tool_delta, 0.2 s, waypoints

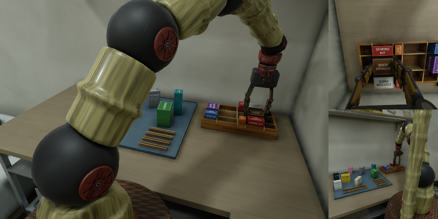R 387 436 776, -1 100 0, -96 -1 27, 62. Base. Camera 515, 1 49 87, 100 -1 0

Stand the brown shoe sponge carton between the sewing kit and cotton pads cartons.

R500500501500500500510 B500500500
